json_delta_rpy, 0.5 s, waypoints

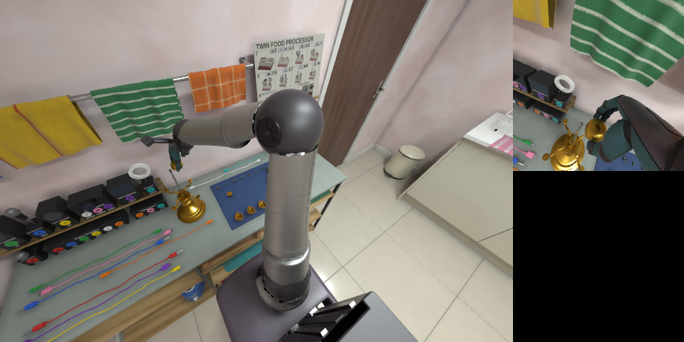R 589 138 1170, 1 28 -96, 100 -4 0, 38, tips 15 20 124, 24 73 125, 6 73 125, -10 43 56, -22 42 51. Base. Camera 10 113 1655, 58 -35 -74, -52 -86 0

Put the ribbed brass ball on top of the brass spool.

{"arm": {"position": {"x": 9.3, "y": 34.2, "z": 6.7}, "rotation": {"roll": 0.3, "pitch": -0.1, "yaw": 4.7}, "grip": 0.25, "thumb": {"thumb_x": 1.4, "thumb_y": 18.1, "thumb_z": -3.8}, "index": {"index_x": -1.1, "index_y": -9.3, "index_z": -1.7}, "middle": {"middle_x": 0.0, "middle_y": -9.5, "middle_z": -2.7}, "ring": {"ring_x": -0.1, "ring_y": 0.3, "ring_z": -0.2}, "little": {"little_x": 0.4, "little_y": 0.0, "little_z": 0.1}}, "base": {"forward": -0.1, "left": 0.0, "turn_left": 0.0}}
